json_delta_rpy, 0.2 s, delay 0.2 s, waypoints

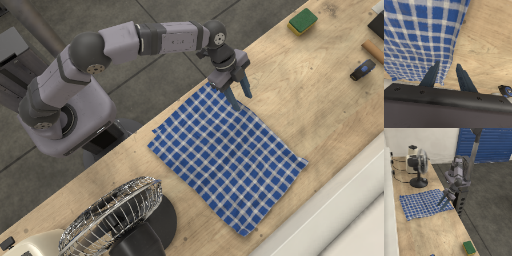R 392 511 69, 53 9 -84, -14 99 1, 50. Camera 536 183 926, -20 16 -97, 63 78 0

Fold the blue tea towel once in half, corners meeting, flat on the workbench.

{"arm": {"position": {"x": -90.3, "y": -17.6, "z": -11.0}, "rotation": {"roll": -1.7, "pitch": 8.8, "yaw": -7.1}}}
